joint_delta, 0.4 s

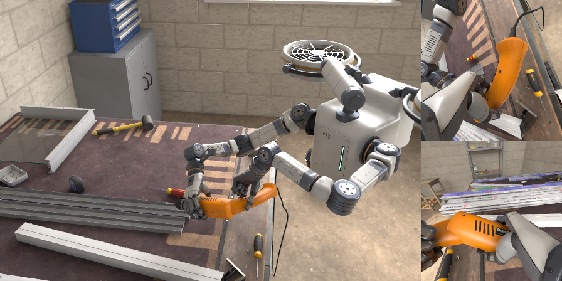R joints 49 33 -23 70 84 -75 2, 549 -141 155, -21 61 -76, 93 36 4, 52, tips 6 15 124, 21 83 126, 4 81 125, -12 81 122, -28 88 108. L joints 88 13 -77 93 77 -78 -38, 459 -60 194, 50 23 -83, 22 90 38, 29, tips 15 -17 124, 15 -77 125, 6 -44 70, -10 -40 62, -21 -39 56. Torso joints 558. Camera 1176 776 1122, -49 -70 -52, -81 58 -2

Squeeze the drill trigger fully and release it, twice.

R508500497496502493507485t505539489i500482498m500494499r500496499l500495501 L500501501503500501501484t504461487i504536488m500500495r500500496l500499497
